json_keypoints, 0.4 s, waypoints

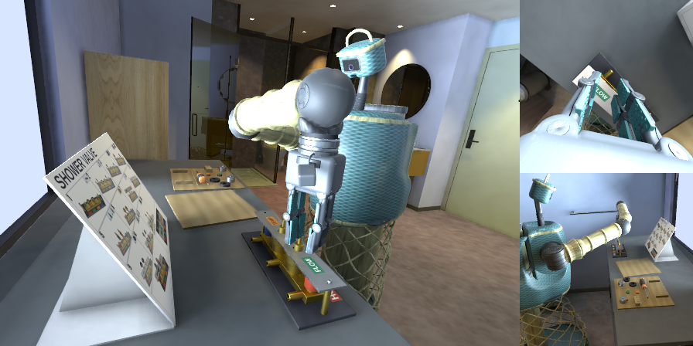R 795 289 153, -1 0 -100, 12 -99 -1, 30. Base. Camera 1156 509 364, -70 -67 -25, -71 70 9
{"arm": {"points": [796.3, 288.2, 272.5, 792.2, 313.5, 152.7, 798.0, 263.7, 152.4]}, "base": [0.0, 0.0, 0.000]}

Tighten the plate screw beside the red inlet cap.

{"arm": {"points": [795.9, 287.6, 272.8, 792.4, 313.3, 152.9, 798.2, 262.5, 152.7]}, "base": [0.0, 0.0, 0.103]}
